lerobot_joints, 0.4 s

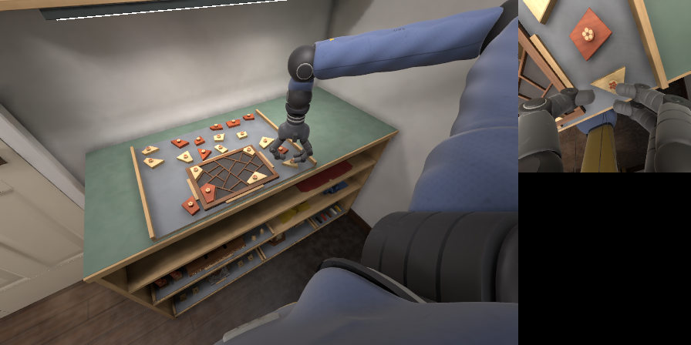R joints 127 68 -133 125 -76 6 -95, 573 -456 884, 0 1 -100, -54 -84 -1, 29, tips 0 -26 159, 15 25 160, -15 25 160. Torso joints 617. Base. Camera 123 -50 1433, 59 -35 -73, -51 -86 0
{"j1.pos": 127.0, "j2.pos": 68.0, "j3.pos": -133.0, "j4.pos": 125.1, "j5.pos": -75.8, "j6.pos": 5.9, "j7.pos": -94.7, "grip.pos": 19, "thumb_x.pos": 0.0, "thumb_y.pos": -26.4, "thumb_z.pos": 158.8, "index_x.pos": 15.2, "index_y.pos": 25.2, "index_z.pos": 160.1, "middle_x.pos": -15.2, "middle_y.pos": 24.8, "middle_z.pos": 160.2, "t1.pos": 617.3, "forward.pos": 0.0, "left.pos": 0.0, "turn_left.pos": 0.0}

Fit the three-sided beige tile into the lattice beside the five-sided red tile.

{"j1.pos": 126.9, "j2.pos": 69.1, "j3.pos": -133.2, "j4.pos": 124.1, "j5.pos": -76.5, "j6.pos": 5.1, "j7.pos": -97.4, "grip.pos": 19, "thumb_x.pos": 0.0, "thumb_y.pos": -26.9, "thumb_z.pos": 158.7, "index_x.pos": 15.2, "index_y.pos": 25.3, "index_z.pos": 160.1, "middle_x.pos": -15.2, "middle_y.pos": 25.7, "middle_z.pos": 160.1, "t1.pos": 617.5, "forward.pos": -0.1, "left.pos": -0.1, "turn_left.pos": 0.0}
